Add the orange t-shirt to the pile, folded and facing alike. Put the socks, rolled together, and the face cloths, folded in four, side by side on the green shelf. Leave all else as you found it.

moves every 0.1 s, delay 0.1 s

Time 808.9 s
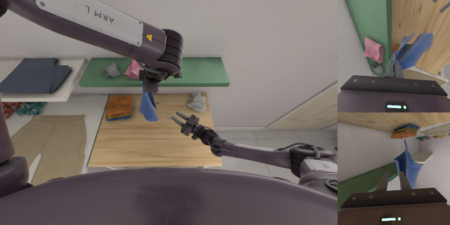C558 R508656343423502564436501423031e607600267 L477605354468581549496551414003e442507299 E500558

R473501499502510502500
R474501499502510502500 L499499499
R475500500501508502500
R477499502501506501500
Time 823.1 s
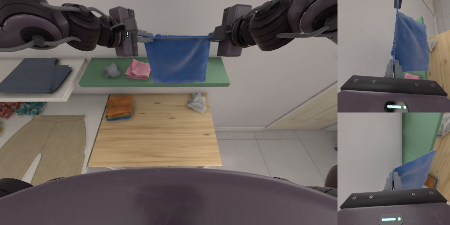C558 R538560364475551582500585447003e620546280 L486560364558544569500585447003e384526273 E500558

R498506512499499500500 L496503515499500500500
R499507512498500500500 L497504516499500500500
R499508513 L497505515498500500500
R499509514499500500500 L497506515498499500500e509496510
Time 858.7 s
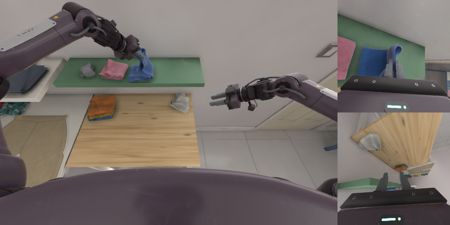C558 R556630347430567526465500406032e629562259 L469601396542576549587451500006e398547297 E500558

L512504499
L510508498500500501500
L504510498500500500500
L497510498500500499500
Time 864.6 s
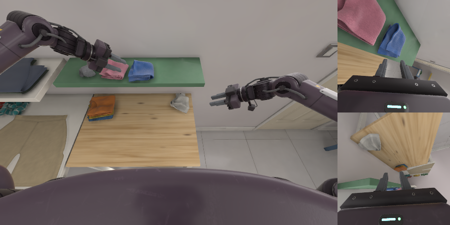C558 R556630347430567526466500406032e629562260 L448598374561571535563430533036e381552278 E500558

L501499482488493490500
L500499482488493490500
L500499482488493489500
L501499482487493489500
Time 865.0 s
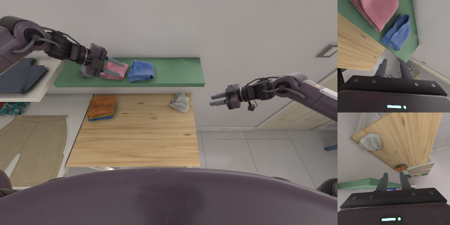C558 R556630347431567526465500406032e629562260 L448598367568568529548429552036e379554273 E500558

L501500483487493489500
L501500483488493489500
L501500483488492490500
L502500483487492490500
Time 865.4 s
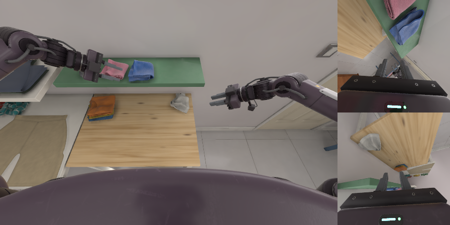C558 R556630348431567526466500406032e629562260 L448598360576561525530435570036e376556267 E500558

L503500484487493489500
L503501485488493489500
L503502485488493490500
L502501486488493490500
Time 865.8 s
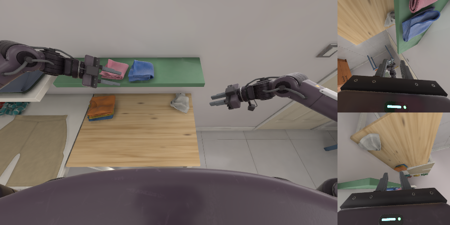C558 R556630348431567526466500406032e629562260 L449598353582553523511447584036e374557261 E500558

L503501487488493490500
L503502487489493490500
L503503488489493490500
L503503489489494491500
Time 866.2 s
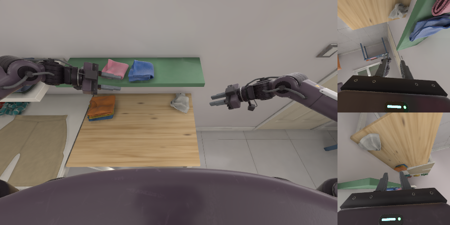C558 R556630348431567526466500406032e629562260 L451599348587544523494463593036e372557255 E500558

L504503490490494491500
L504503491491494492500
L503503492491494492500
L503503493492495493500
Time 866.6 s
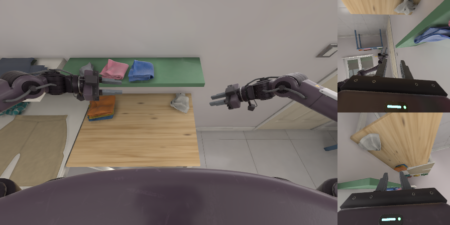C558 R556630348431567526466500406032e629562260 L452601344590536525481480596036e371556250 E500558

L503503493492496493500
L503503494493496494500
L503502495494496495500
L502502496495497495500
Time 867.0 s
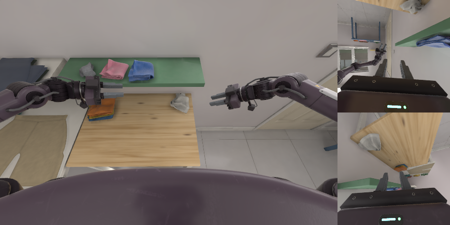C558 R556630348431567526466500406032e629562260 L453603342591530528473494596036e371556248 E500558

L501501497497498497500
hold
hold
hold
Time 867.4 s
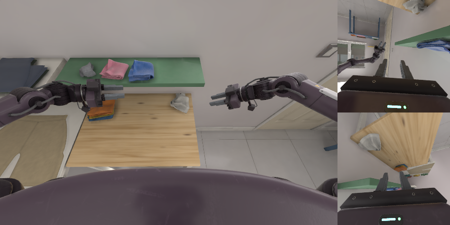C558 R556630348431567526465500406032e629562260 L454603341592527529470500595036e371556247 E500558

R500502499e499505502 L500503499e500505503
R500508499e499511502 L500508499e500510503
R500514498e499516502 L500513499e500516502
R500519499e499519502 L500518499e500519503
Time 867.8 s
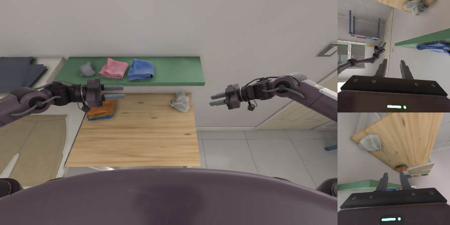C558 R556630348431567526466500406032e629561260 L454604341592527529470500595036e371555247 E500558

R500522499e499520503 L500523498e500520504
R500521499e499520502 L501520499e500520503
R500519499e499521502 L501519499e500521503
R501519498e499521501 L500519499e500521502
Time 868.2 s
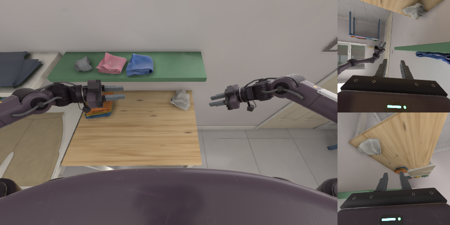C558 R556631348431567526466500406032e629561260 L454604341592527529470500595036e371555247 E500558

R500518498e500520501 L500518498e500521502
R500519499e499521502 L500520498e500522502
R500520499e499522502 L500520499e500523502
R500521499e499523502 L500520499e500523502
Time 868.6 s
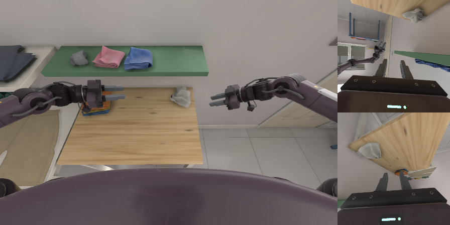C558 R556631348431567526465500406032e629561260 L454605341592527529470500595036e371555247 E500558

R500521499e499523502 L500521499e500523502
R500520499e499522502 L500521499e500523502
R500520499e499522502 L500520499e500523502
R500520499e499522501 L500520499e500522502
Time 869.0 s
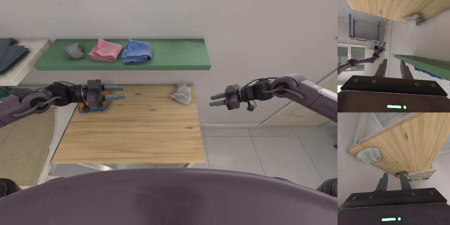C558 R556631348431567526465500406032e629561260 L454604341592527529470500595036e371555247 E500558

R500520498e499522501 L500520498e500522502
R500520499e499521502 L500520499e500521502
R500518499e499520502 L500518499e500521502
R500512499e500519501 L500512499e500519500
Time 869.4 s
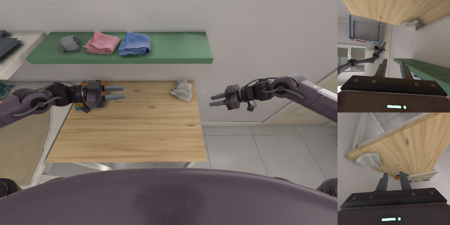C558 R556631348431567526465500406032e629561261 L454605341592527529470500595036e371555247 E500558

R501506499e500512500 L500506498e500512500
hold
hold
hold
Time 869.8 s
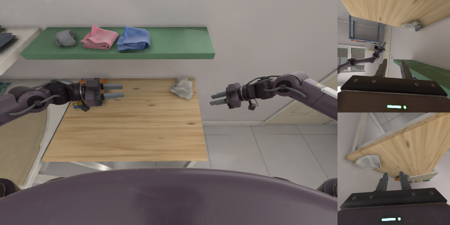C558 R556629348431567526465500406032e629562260 L454602341592527529470500595036e371555247 E500558

hold
R499500499
R498501503
R497504509500500499500
R495508516501499498500
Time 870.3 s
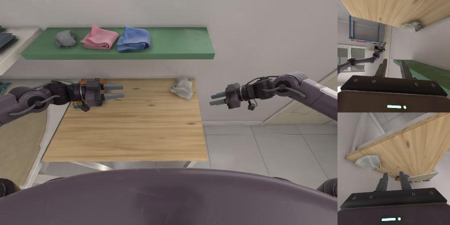C558 R556629349431567526465500406032e629562261 L454603341592527529470500595036e371555247 E500558

R494511520501499497500
R493512522501499497500
R491514523501498497500
R489516524501498496500
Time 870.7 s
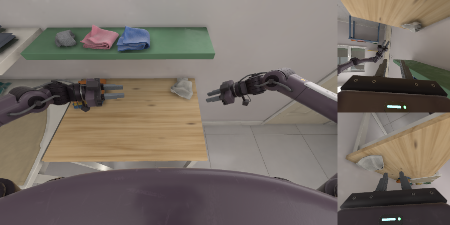C558 R553634357433569525467502406032e625566270 L454603341592527529470500595036e371555247 E500558

R488518524501498496500
R487519523502499496500
R487520522502499495500
R486521520501498495500
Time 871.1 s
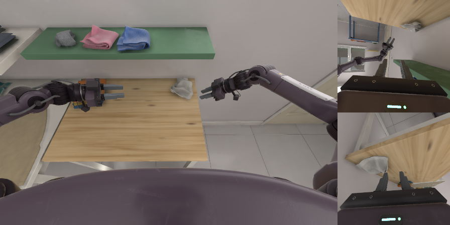C558 R548642368436573524470506405032e617570282 L454603341592527529470500595036e371555247 E500558

R486520518501498496500
R486521515501499497500
R486521514
R486521511
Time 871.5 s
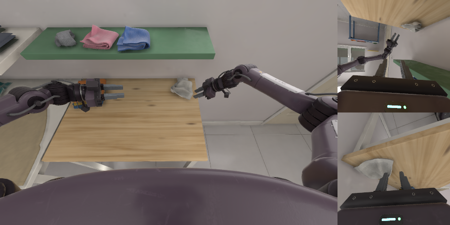C558 R542651377440576523473508404032e607574292 L454603341592527529470500595036e371555246 E500558

R486520509
R488518507
R490515505
R493510502
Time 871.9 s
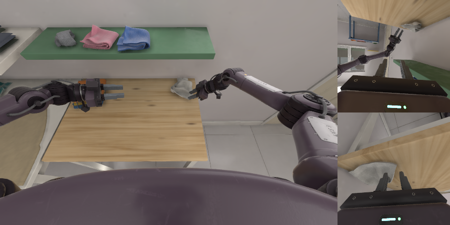C558 R535660382440576523473508404032e597578297 L454603341592527529470500595036e371555246 E500558

R497504500
hold
hold
hold
hold
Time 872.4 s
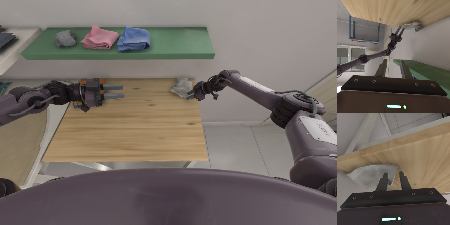C558 R533663383440576524473509404032e594580298 L454603341592527529470500595036e371555246 E500558

hold
R502499499
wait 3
R500500498
R500501498
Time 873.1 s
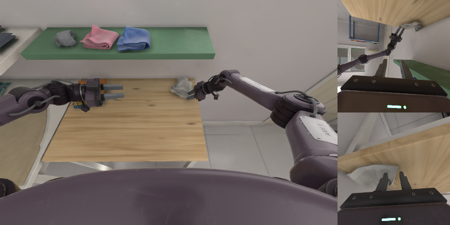C558 R534663383440576524473509404032e594580298 L454603341592527529470500595036e371555246 E500558

hold
R501501499
hold
R500501498
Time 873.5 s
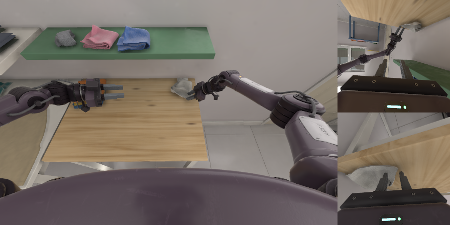C558 R534664383440576524473509404032e594580298 L454603341592527529470500595036e371555246 E500558

hold
R501500499
hold
hold
hold
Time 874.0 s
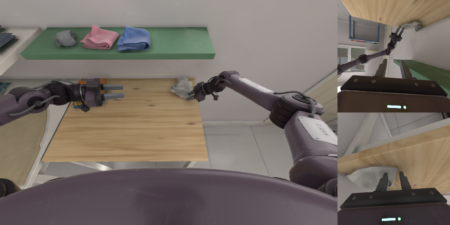C558 R534665383440576524473509404032e594580298 L454603341592527529470500595036e371555246 E500558

R500499499500500500494
hold
hold
R501499498
hold
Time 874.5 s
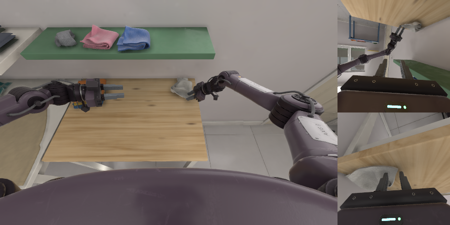C558 R534665383440576524473509404026e594580299 L454603341592527529470500595036e371555246 E500558

R501500498
R501500499500500500493
hold
R500500499
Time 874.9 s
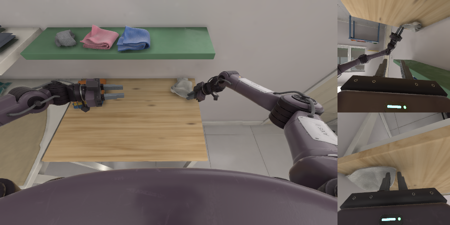C558 R534665383440576524473509404019e594580299 L454603341592527529470500595036e371555246 E500558

hold
R501500498500500501494
R501500498
hold
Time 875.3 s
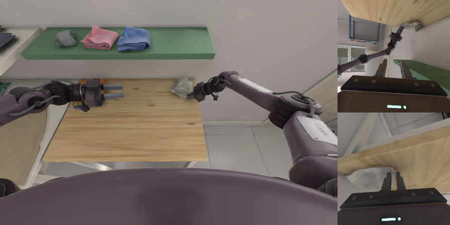C558 R534665383439576523473508404013e593580299 L454603341592527529470500595036e371555246 E500558

R500501499
R500502499501500500495
hold
hold
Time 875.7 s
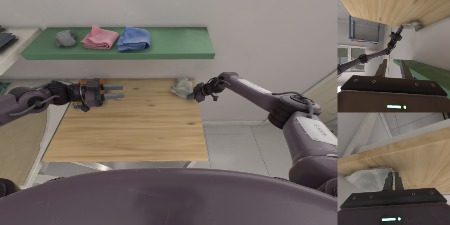C558 R534666383439576524473509404006e593581298 L454603341592527529470500595036e371555246 E500558

R501500498
R501502498500500500495
R501503498
R501503498
R501503498
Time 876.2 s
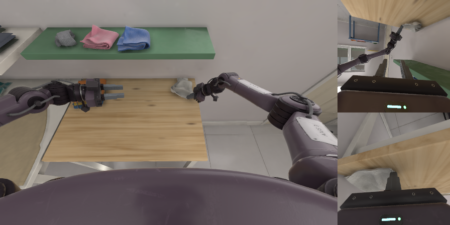C558 R534666383439576524473509404000e593581298 L454603341592527529470500595036e371555247 E500558

R501503498499500499500
hold
hold
hold
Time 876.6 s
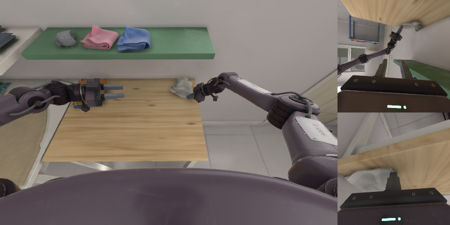C558 R534667383440576524473509404000e593581299 L454603341592527529470500595036e371555247 E500558

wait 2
R501499498500500500500
R501498498
R501497498
R500495498500500500534
R500495498
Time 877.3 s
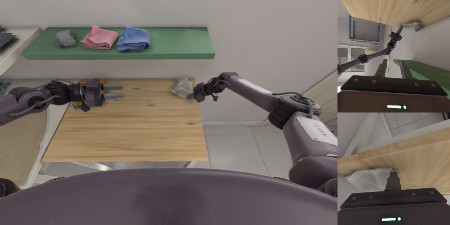C558 R534666382440576524473509404000e594581298 L454603341592527529470500595036e371555246 E500558

R501496499
hold
R500499499
hold
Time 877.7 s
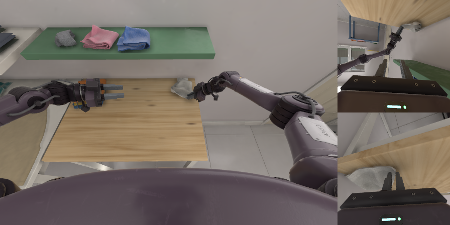C558 R534665382440576524473509404017e594580298 L454603341592527529470500595036e371555246 E500558

hold
hold
R501500499
R501502499
R500503499
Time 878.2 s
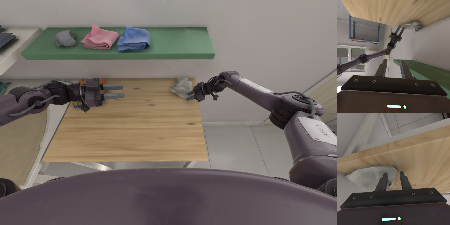C558 R534665382440576524473509404034e594581298 L454603341592527529470500595036e371555246 E500558

R500503499
R501501499
hold
hold
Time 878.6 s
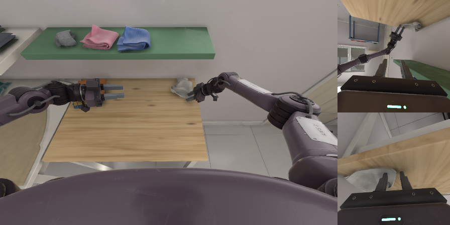C558 R534666383439576524473509404034e593581298 L454603341592527529470500595036e371555246 E500558

hold
R501501499
hold
R500501498
R501501498
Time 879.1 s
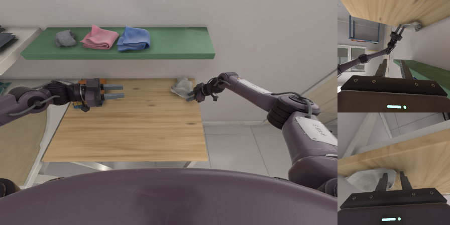C558 R534667383440576524473509404034e593581299 L454603341592527529470500595036e371555246 E500558

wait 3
R501501499
hold
R501502498
hold
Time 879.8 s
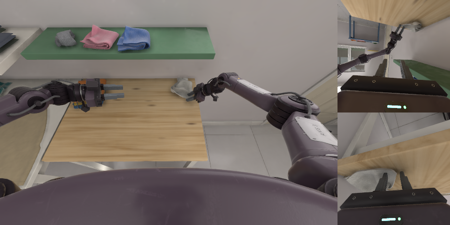C558 R534667383439576524473509404034e593581299 L454603341592527529470500595036e371555247 E500558

hold
hold
hold
hold
R501502498500500499494
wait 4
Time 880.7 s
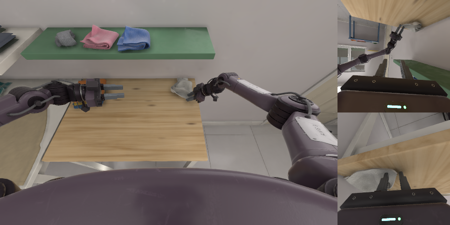C558 R534667383440576524473509404028e593581299 L454603341592527529470500595036e371555247 E500558

hold
R501502499499500500495
hold
hold
hold
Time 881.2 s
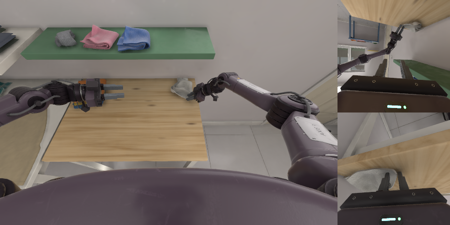C558 R534667383439576524473509404023e592581299 L454603341592527529470500595036e371555247 E500558

R500502498
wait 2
R500501498
hold
R500501498500500500497
R500501498500500500490
R500502498500500500490
R500501498500500500490
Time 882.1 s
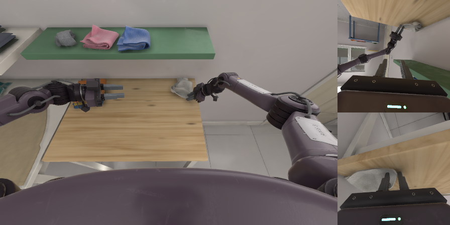C558 R534667383439576524473509404023e593581299 L454603341592527529470500595036e371555247 E500558

hold
R500502497499500500509
hold
hold
hold
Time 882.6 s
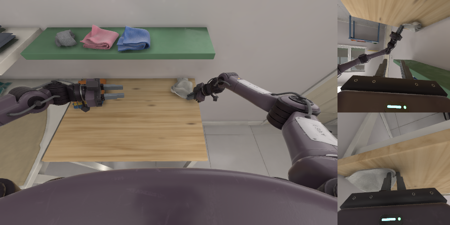C558 R534667383439576524473509404013e593581299 L454603341592527529470500595036e371555247 E500558

hold
R501502499
hold
hold
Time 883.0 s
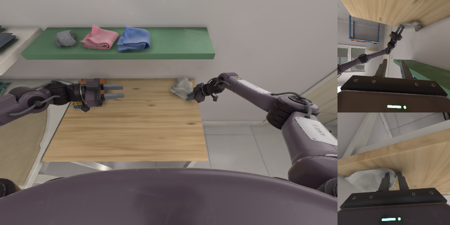C558 R534667383439576524473509404023e593581299 L454603341592527529470500595036e371555247 E500558

R501503498500500499493
hold
R501502498
R501502498499500500504
hold
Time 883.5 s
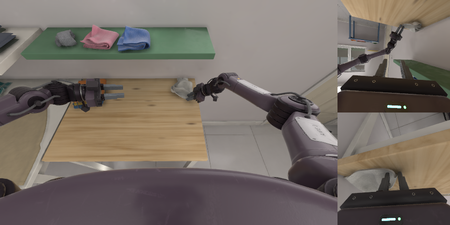C558 R534667383440576524473510404023e593581299 L454603341592527529470500595036e371555247 E500558

hold
R500502497499500500495
hold
R501502498500500499494
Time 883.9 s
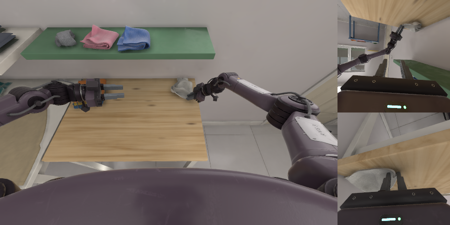C558 R534667383439576524473509404017e592581299 L454603341592527529470500595036e371555247 E500558

hold
R500503497
R500503497499500500500
R501502497499500500496
hold
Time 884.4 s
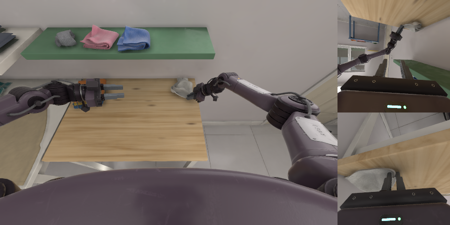C558 R534667383440576524473509404012e593581299 L454603341592527529470500595036e371555247 E500558

R500503497499500500496
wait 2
R501502497
hold
R501503498
hold
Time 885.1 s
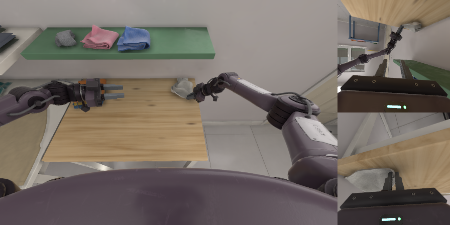C558 R534667383439576524473509404008e593581299 L454603341592527529470500595036e371555247 E500558

hold
hold
hold
hold
R501502498
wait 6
R501503498
hold
hold
R501502498
hold
hold
hold
R501503498
hold
hold
R501502498
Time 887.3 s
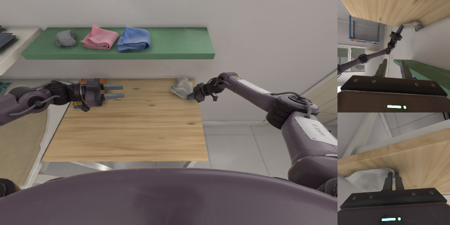C558 R534667383439576524473509404007e592581299 L454603341592527529470500595036e371555247 E500558

hold
hold
hold
hold
hold
hold
R501503498
hold
R501502498
hold
hold
hold
hold
hold
hold
R501503498
hold
hold
R501502498
hold
hold
hold
R501503498
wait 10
R501499499500500500500
hold
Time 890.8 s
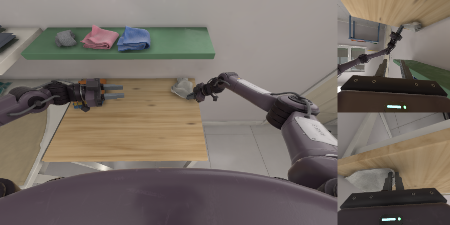C558 R534667383439576524473509404007e592581299 L454603341592527529470500595036e371555247 E500558

hold
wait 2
R501499499
hold
hold
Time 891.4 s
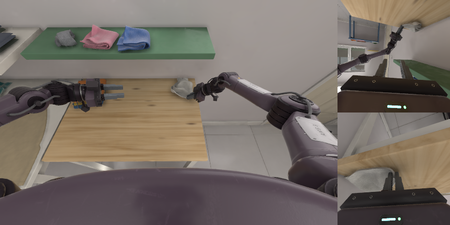C558 R534666383439576524473509404006e593581299 L454603341592527529470500595036e371555246 E500558

hold
R500499498500500500504
hold
R501500499
R501500499
hold
R500499499500500500495
R500499499500500500495
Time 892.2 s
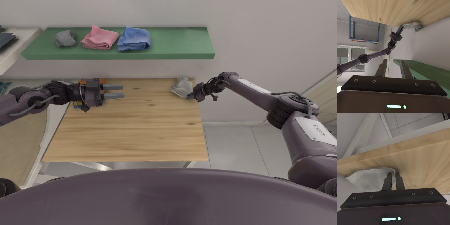C558 R534666383439576524473508404010e593581299 L454603341592527529470500595036e371555246 E500558

R500499498500500500495
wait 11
R501499499
hold
hold
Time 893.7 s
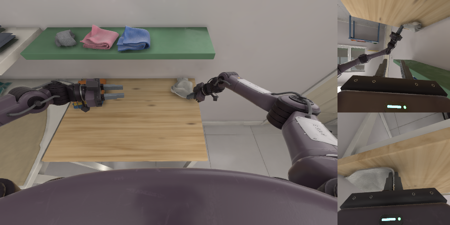C558 R534666383439576524473508404003e593581299 L454603341592527529470500595036e371555246 E500558

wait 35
R501499497
R501499496
R501495496
R500490495
R500486494
